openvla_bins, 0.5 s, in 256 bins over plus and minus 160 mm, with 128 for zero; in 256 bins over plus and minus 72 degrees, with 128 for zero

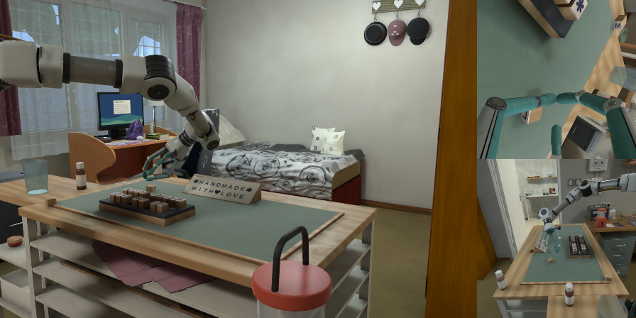R -340 67 1484, -71 65 28, -58 -76 28, 26, tips 0 -6 199, 6 4 199, -39 22 199. Base. Camera 398, 0 -99 -17

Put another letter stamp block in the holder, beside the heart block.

128 132 133 121 134 130 37 128 128 128 128 128 128 128 128 128 128 128 128
